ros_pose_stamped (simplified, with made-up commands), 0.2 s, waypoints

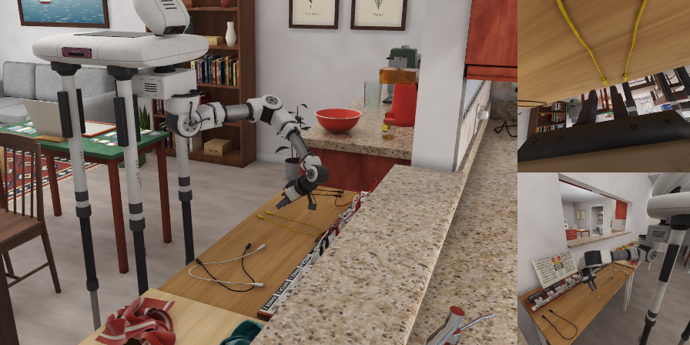R 553 177 778, -69 14 -71, -19 -98 0, 24. Base. Camera 1321 -1523 1564, -43 84 -33, 89 45 -1
pose: {position: {x: 0.5528, y: 0.1771, z: 0.7784}, orientation: {x: -0.919, y: 0.089, z: 0.382, w: 0.040}}
gripper: {position: 0.0237}
base: {forward: 0.0000, left: 0.0000, turn_left: 0.000}

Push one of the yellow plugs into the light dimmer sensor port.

pose: {position: {x: 0.5205, y: 0.1826, z: 0.7558}, orientation: {x: -0.920, y: 0.083, z: 0.381, w: 0.037}}
base: {forward: -0.0001, left: 0.0000, turn_left: 0.000}
